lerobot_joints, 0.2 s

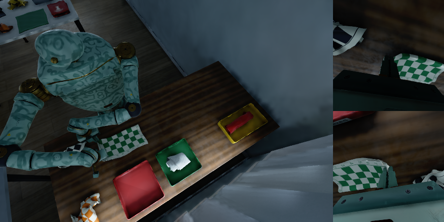R joints 108 33 -116 103 -106 83 42, 468 -155 77, -12 1 -99, -1 -100 -1, 3. L joints 81 -15 -92 91 103 -118 145, 342 -153 76, 13 0 -99, -1 100 0, 2. Torso joints 256. Base. Camera 763 118 1005, -37 21 -91, 50 87 0
{"right_j1.pos": 108.2, "right_j2.pos": 33.3, "right_j3.pos": -115.8, "right_j4.pos": 102.5, "right_j5.pos": -105.7, "right_j6.pos": 82.7, "right_j7.pos": 41.7, "right_grip.pos": 3, "left_j1.pos": 81.3, "left_j2.pos": -15.1, "left_j3.pos": -91.6, "left_j4.pos": 90.9, "left_j5.pos": 103.3, "left_j6.pos": -117.5, "left_j7.pos": 144.9, "left_grip.pos": 2, "t1.pos": 256.0, "forward.pos": 0.0, "left.pos": 0.0, "turn_left.pos": 0.0}

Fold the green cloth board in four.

{"right_j1.pos": 110.5, "right_j2.pos": 32.8, "right_j3.pos": -114.8, "right_j4.pos": 102.9, "right_j5.pos": -104.3, "right_j6.pos": 85.1, "right_j7.pos": 41.1, "right_grip.pos": 0, "left_j1.pos": 84.8, "left_j2.pos": -14.4, "left_j3.pos": -90.5, "left_j4.pos": 93.0, "left_j5.pos": 107.6, "left_j6.pos": -118.7, "left_j7.pos": 146.8, "left_grip.pos": 0, "t1.pos": 256.0, "forward.pos": 0.1, "left.pos": -0.1, "turn_left.pos": 0.0}
